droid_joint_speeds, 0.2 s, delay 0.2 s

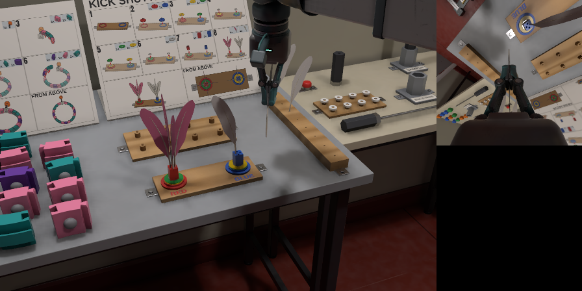R joints -19 88 123 121 -1 -87 54, 718 231 146, 2 -2 -100, 57 82 0, 0. Torso joints 691. Base. Camera -84 603 585, 81 -26 -53, -33 -94 -3

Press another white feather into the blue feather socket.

[-0.08, -0.04, 0.008, 0.009, 0.01, 0.08, -0.42, 1.00, 0.000, 0.000, 0.000, 0.00]
